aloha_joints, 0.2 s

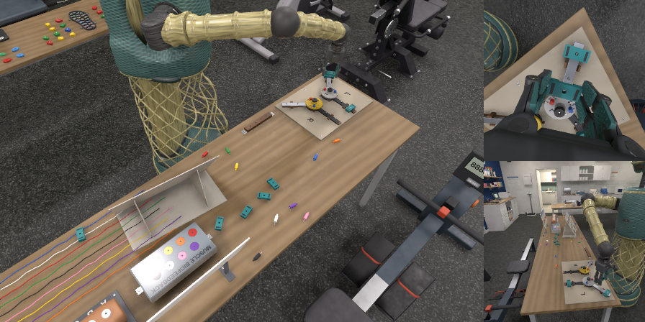R joints 103 -3 55 72 -63 -62 -34, 797 206 103, -1 -1 -100, 99 12 -1, 55. Torso joints 687. Base. Camera 770 -1349 1232, -17 59 -79, 96 29 0
[1.794, -0.053, 0.951, 1.249, -1.101, -1.084, -0.586, 0.49, 0.687, 0.000, 0.000, 0.000]

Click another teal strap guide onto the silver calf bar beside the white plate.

[1.749, -0.088, 0.946, 1.188, -1.117, -1.076, -0.610, 0.41, 0.687, 0.000, 0.000, 0.000]
